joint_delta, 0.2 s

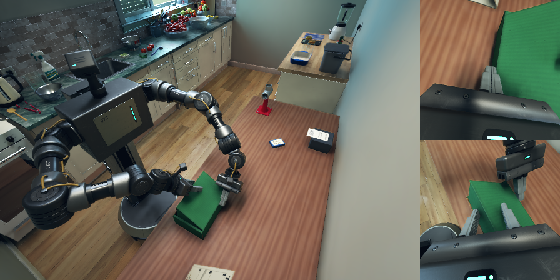R joints 100 24 -106 101 -32 -2 -96, 593 7 143, 28 65 -70, 96 -19 21, 48. L joints 96 9 -128 50 -17 44 -100, 716 40 73, 7 -64 -76, -99 -11 0, 0. Torso joints 716. Base. Camera 954 -326 883, -45 56 -69, 80 60 -4

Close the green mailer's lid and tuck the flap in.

R497488499464490534507499 L496497499492500505501505 B500500500
